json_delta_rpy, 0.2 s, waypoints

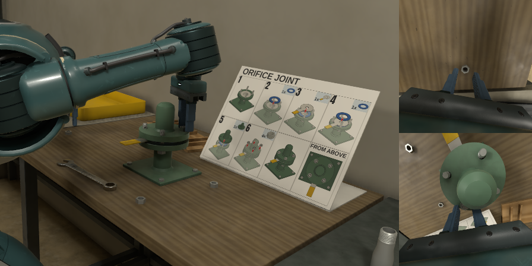R 463 70 129, 1 -1 -100, -9 100 -1, 27. L 218 463 38, 1 -8 -100, -100 -9 0, 34. Base. Camera 52 -894 412, 41 87 -28, 91 -40 8

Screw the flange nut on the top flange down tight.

{"right": {"position": {"x": -0.7, "y": 2.4, "z": -0.4}, "rotation": {"roll": -0.3, "pitch": 0.4, "yaw": 27.3}}, "left": {"position": {"x": -0.3, "y": 0.1, "z": 0.0}}, "base": {"forward": -0.1, "left": 0.0, "turn_left": 0.0}}
